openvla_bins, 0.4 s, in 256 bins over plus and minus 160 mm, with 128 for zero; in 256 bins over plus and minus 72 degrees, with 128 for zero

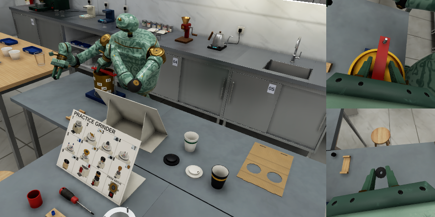R -741 -220 1730, -29 96 -7, -92 -25 31, 28. L -449 -280 1802, -51 53 68, 55 -41 73, 46. Base. Camera 939, 5 -85 -52

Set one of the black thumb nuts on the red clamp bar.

128 128 128 128 128 128 43 128 117 119 128 126 127 107 128 128 128
